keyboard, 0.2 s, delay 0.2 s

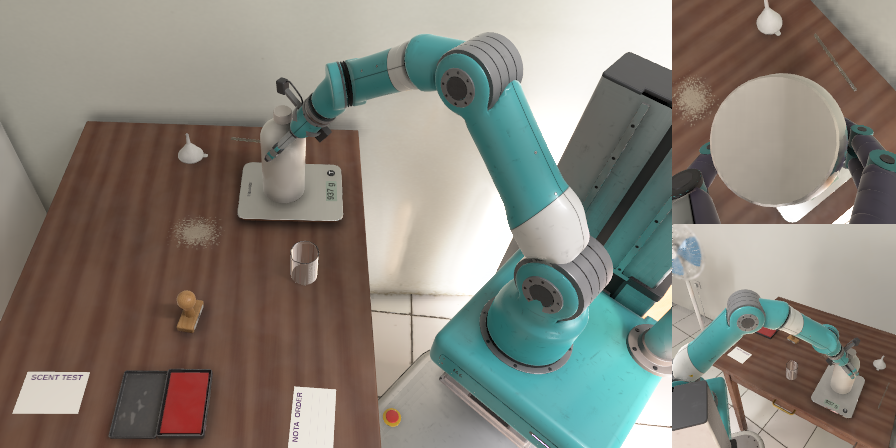R -55 720 826, -46 84 30, 55 0 84, 85, tips 0 -51 122, 10 49 123, -10 48 123. Camera 873, 5 76 65, 100 -6 0

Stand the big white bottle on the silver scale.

> d14 r25 s9 l1 z21 thumb 0 -2 1 index 0 3 0 middle 0 3 0
